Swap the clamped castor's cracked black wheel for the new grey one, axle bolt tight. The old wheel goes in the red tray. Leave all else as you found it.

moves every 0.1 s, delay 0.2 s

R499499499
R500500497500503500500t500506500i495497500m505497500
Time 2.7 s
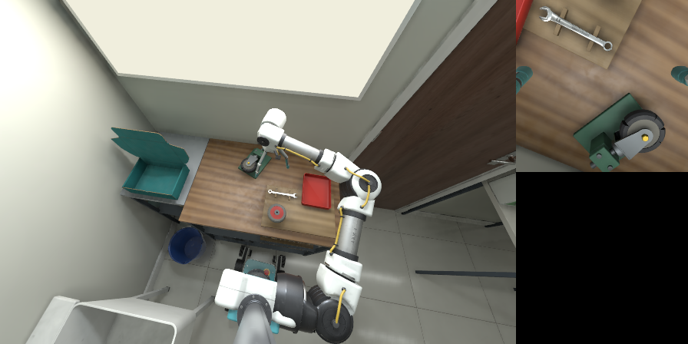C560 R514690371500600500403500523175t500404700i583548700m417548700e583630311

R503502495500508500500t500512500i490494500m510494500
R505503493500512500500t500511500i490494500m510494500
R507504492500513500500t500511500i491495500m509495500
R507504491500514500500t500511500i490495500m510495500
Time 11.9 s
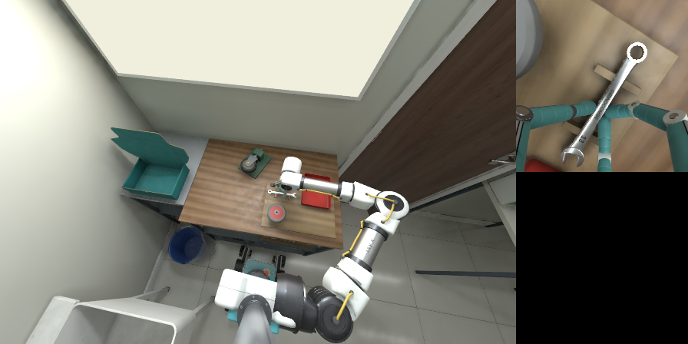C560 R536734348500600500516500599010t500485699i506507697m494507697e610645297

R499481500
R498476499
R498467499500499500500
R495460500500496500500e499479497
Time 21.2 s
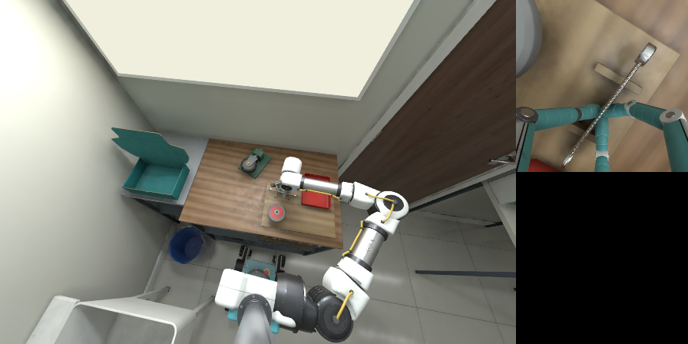C560 R537735349500600500517500599001t500492698i505503697m495503697e611646297

Rt500487501i512507501m488507501
Rt500487501i513507502m487507502
Ri508505501
hold
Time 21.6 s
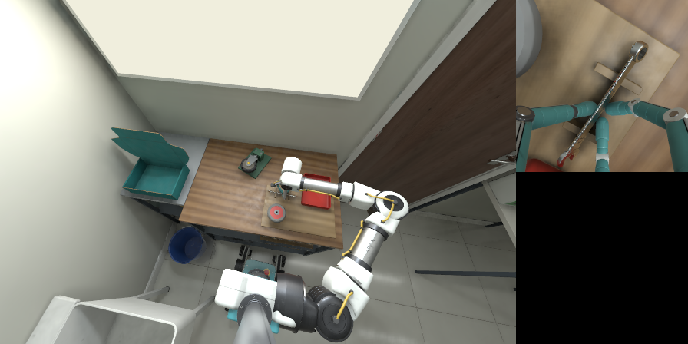C560 R537735349500600500517500599023t500481699i515509699m486509699e611646297

hold
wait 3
R498498498500503501500
R497498497501504501500
R497498497501504501500
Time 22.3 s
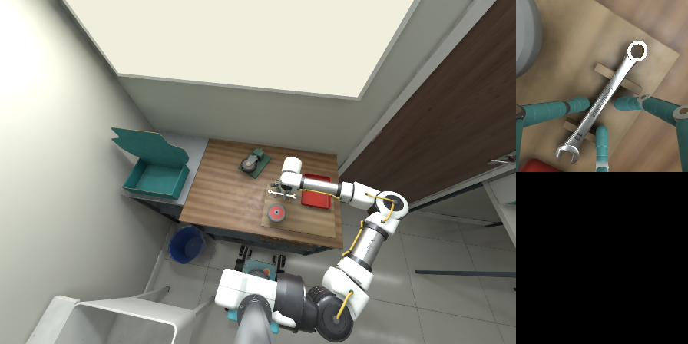C560 R537735349500600500517500599034t500476700i520512700m480512700e611646297

hold
R499499498500501500500
R499499499
hold
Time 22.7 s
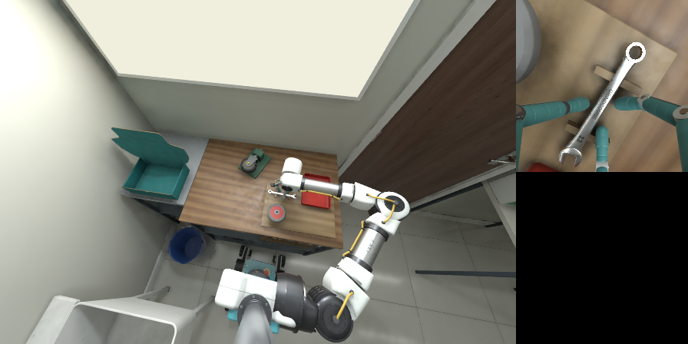C560 R536735348499600501521500598034t500476700i520512700m480512700e611646297

hold
Rt500505500i496497500m505497500
hold
Rt500505500i496497500m505497500
Rt500505500i495497500m505497500
Rt500502499i498499499m503498499
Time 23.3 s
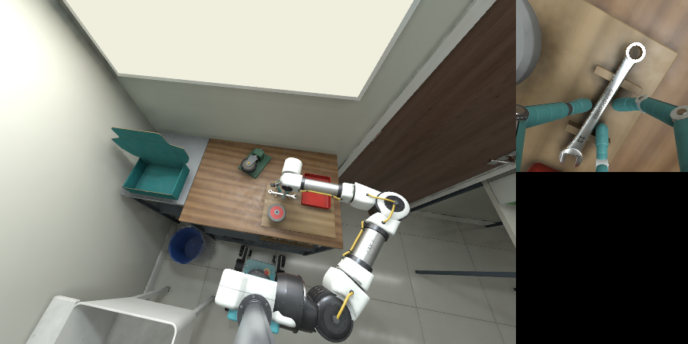C560 R536735348499600500521500598025t500481700i516509700m484509700e611646297

Rt500506498i493496497m508495497
Rt500510497i489493496m512493495
Rt500510497i490493496
Rt500511497i494494498m506493497
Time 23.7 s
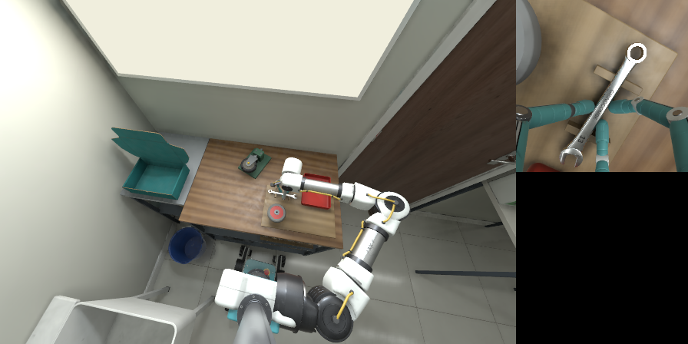C560 R536735348499600500521500598015t500484699i511507698m490507699e611646297

Ri497494498m503493498
Rt500510497m502492499
hold
hold
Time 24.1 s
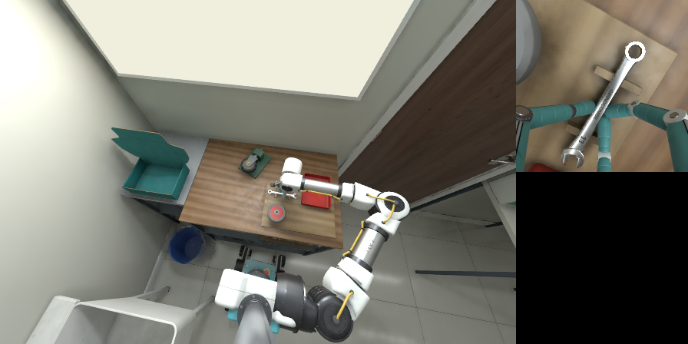C560 R536735348499600500521500598010t500485699i507506697m494507697e611646297

R499495499i498493499m502491498e499495500
R499492499
R499489499
R499489499i495495497m506494497
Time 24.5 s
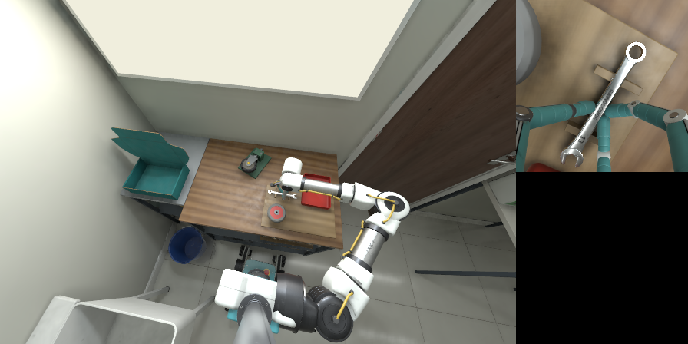C560 R536734348499600500521500598010t500484699i507506698m494506698e611645297

hold
R499495499
hold
hold
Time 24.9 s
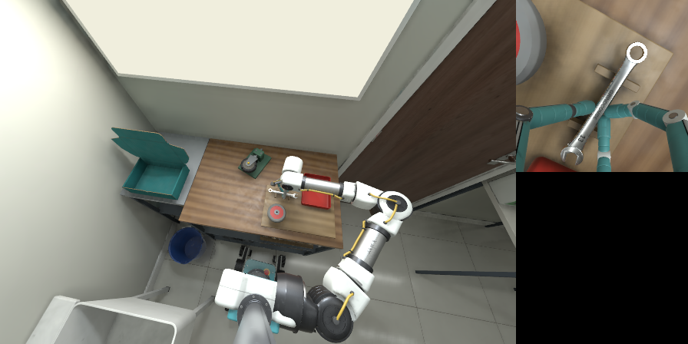C560 R536732348499600500521500598009t500485699i506506697m494506698e611643297

hold
R499488500
R498476500
R496464501500497500500
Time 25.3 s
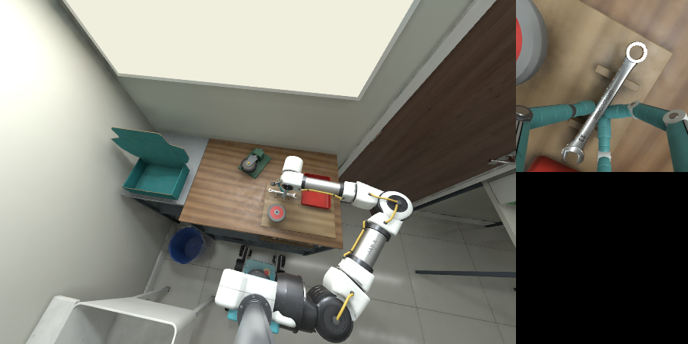C560 R536731348499600500521500598009t500485699i506506697m494506698e611643296

R492459501500492499500
R482463506500480499500
R471471510500468498500e476487517
R460480515500455498500e466490524
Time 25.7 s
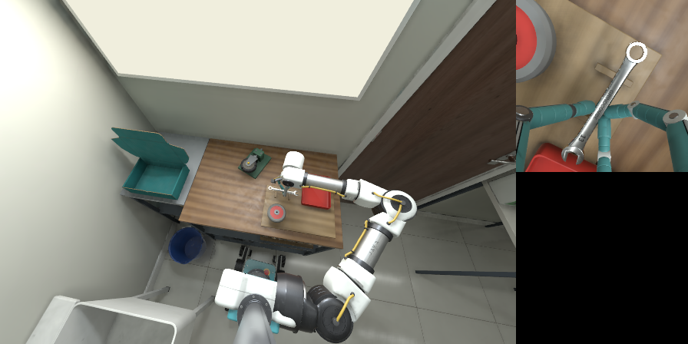C560 R534719349500600501512499599009t500485699i506506697m494506698e609637297

R454486518499447498500
R450488519499443498500
R449490519499442498500
R449491519499441498500
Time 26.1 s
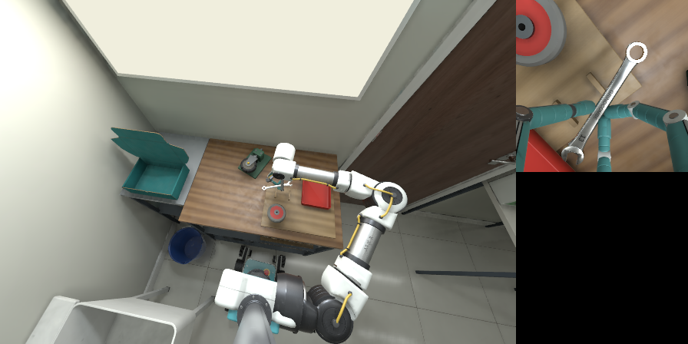C560 R522713354501600500465500594009t500485699i506506697m494506698e596635306

R450491519499441498500e453504522
R450491519499441498500e450501520
R451491518499442498500e450500517
R454493516499447498500
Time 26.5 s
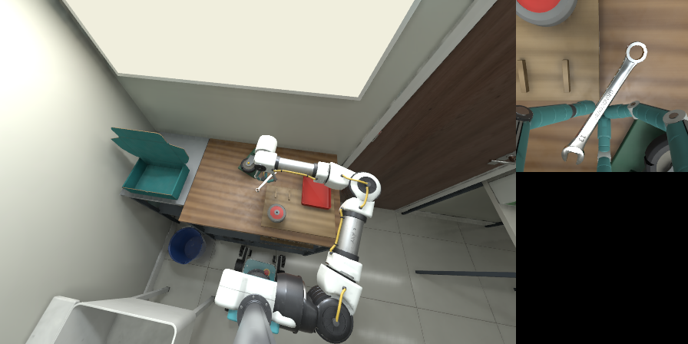C560 R506711360504600500413503550009t500485699i506506697m494506698e580636314

R461496514499455498500
R474504509499469499500
R486511505500483499500
R495511501
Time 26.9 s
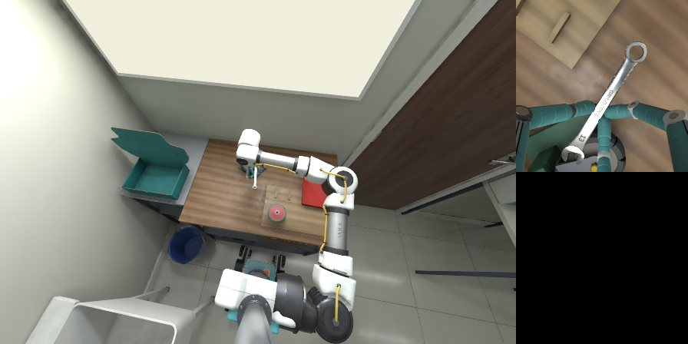C560 R492709366506600501400506493009t500485699i506506697m495506698e566637318

hold
R498501499
hold
hold
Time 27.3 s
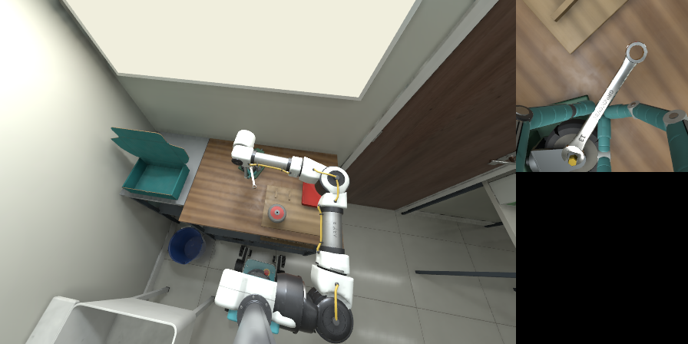C560 R490712367506600501402506483009t500485699i506506697m495506698e565639318

R499504500
R499509500500499500500
R498512500
R498511500
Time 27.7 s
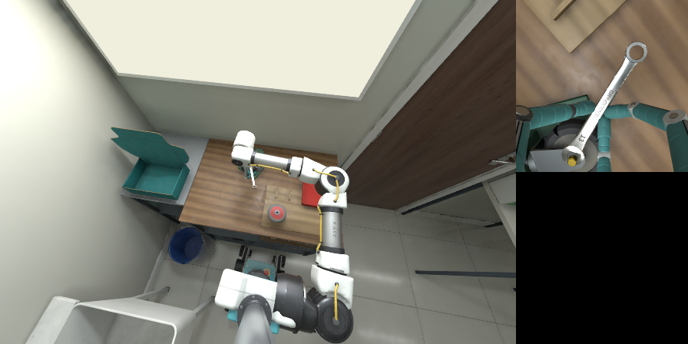C560 R490714367506600501402506483009t500485699i506506697m495506698e565640319

R499508500
R499505500500500500500
R498502502
R497500503
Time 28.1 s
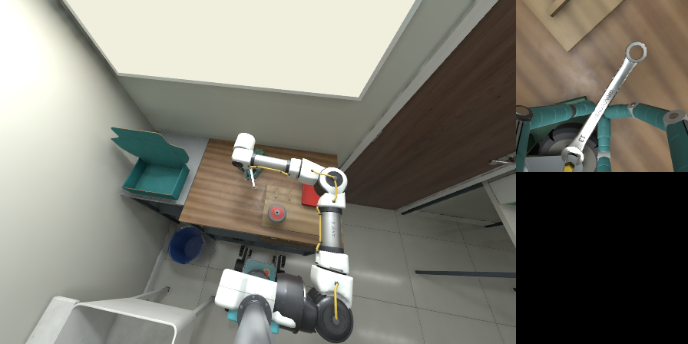C560 R490717367506600501402506483009t500485699i506506697m495506698e565642319

R496499504
R497499504
R498499503
hold
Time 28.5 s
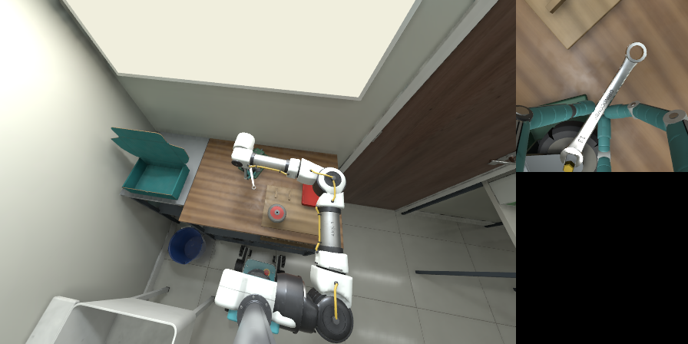C560 R489717369506600501402506483009t500485699i506506697m495506698e563642319

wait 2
R498499501
R497499503
R496499504
R497499503500499500500
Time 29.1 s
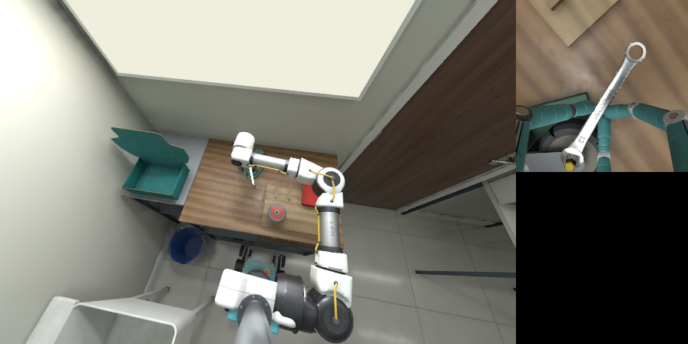C560 R489717370506600501402506483009t500485699i506506697m495506698e562642319

R499499501500497500500
R502499500500495500500
R505499501500491500500
R507499501500487500500e506499499
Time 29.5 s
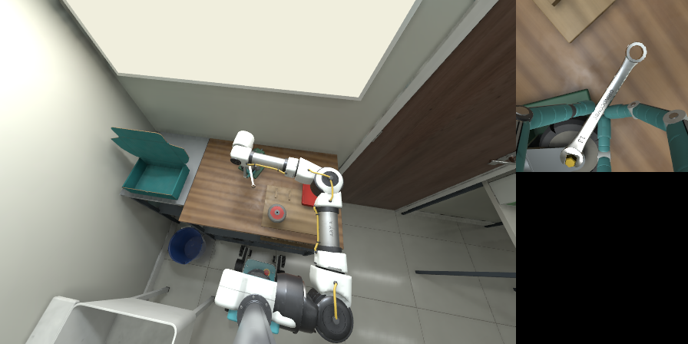C560 R489717371506600501402506481009t500485699i506506697m495506698e562643319

R509499502500484500500
R511499503500483500500
R512499504501483499500t500507498i496490497m506491496
R513499505501484499500
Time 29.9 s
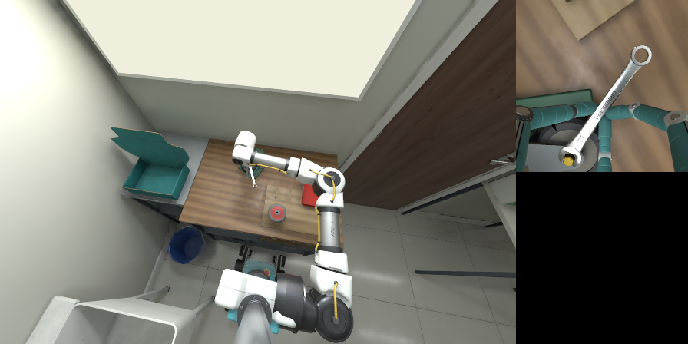C560 R491718371505600502406505466010t500487699i505509697m494508698e565643319

R512499505501484499500
R512499506500484500500
R511499507500483500500
R511499507500483500500
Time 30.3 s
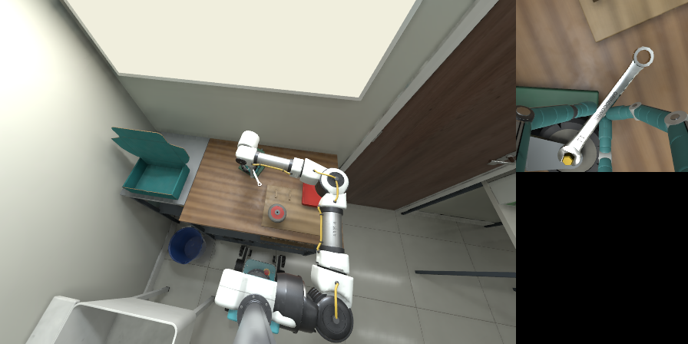C560 R495718373505600503414506449010t500486699i505509697m495508697e568643319

R509499507500483500500
R508499507500483500500
R507499507500483500500i496493498m505494498e504500499
R506498507501484500500
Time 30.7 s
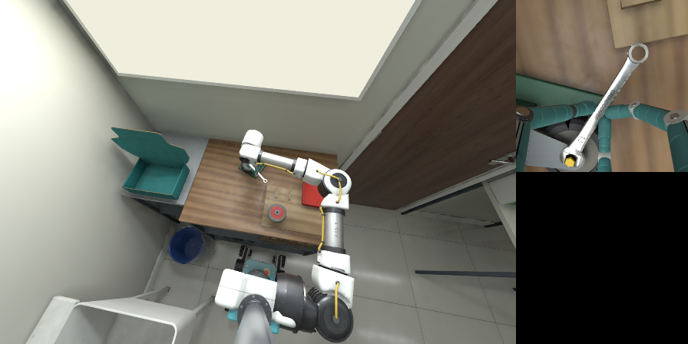C560 R498718375504600504426506433009t500485699i506507697m495507697e570644318

R505498506501486500500
R503498504500489499500
R500499501500496499500
R498499498500502500500
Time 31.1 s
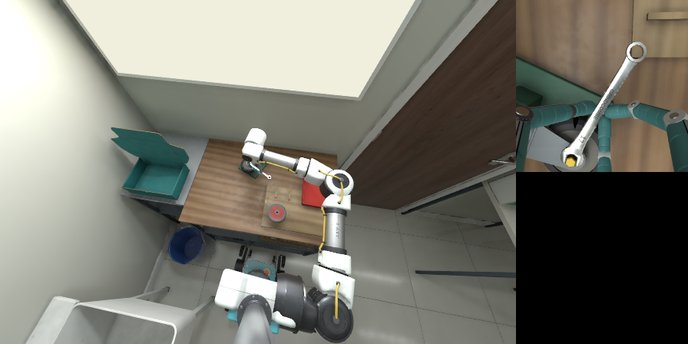C560 R500717378503600505439506421009t500485699i506507697m495507697e571644318

R497499497500504500500
hold
hold
hold
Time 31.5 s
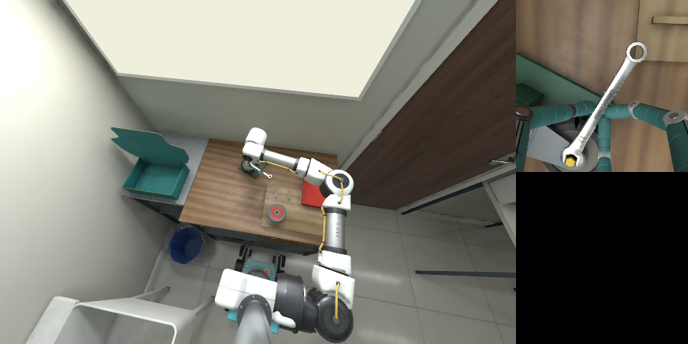C560 R500717378503600505439506421009t500485699i506507697m495507697e570644318

hold
R504499497
R508498495
R511492494
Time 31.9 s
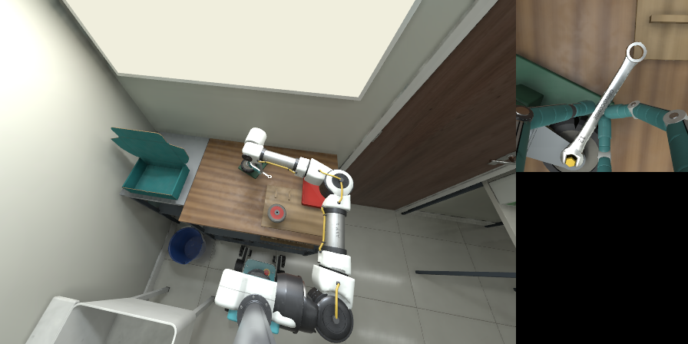C560 R500717377504600505439506421009t500485699i506507697m495507697e571644318

R511486493500502500500
R511484492500509500500
R512485490500519500500e512490495
R516490486500534500500e515490494
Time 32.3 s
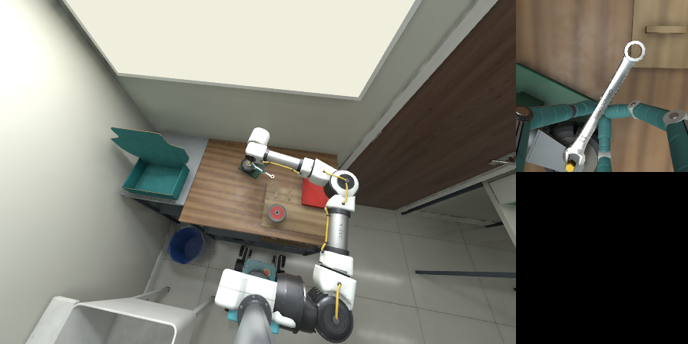C560 R504714375504600505436506423009t500485699i506506697m495507697e575642316

R520495483500546500500e518492493
R523499480500555500500e522494491
R524501479499559500500e522496491
R525501478499561499500e524496489
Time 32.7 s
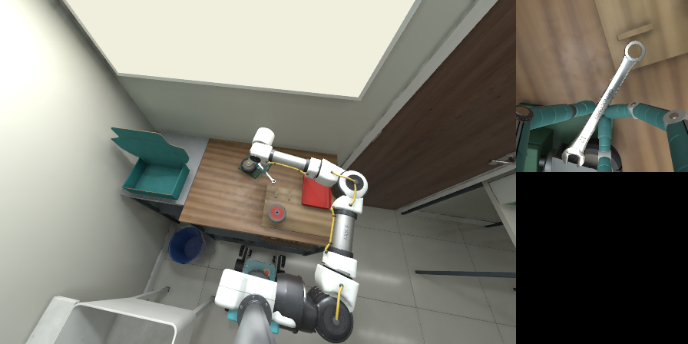C560 R511712370505600503408506461009t500485699i506506697m495507697e582639314

R525501478499561499500e525496488
R525501478500562499500e527495486
R525501478500562500500e528496485
R525501478500562500500i495495498m504493498e528497484
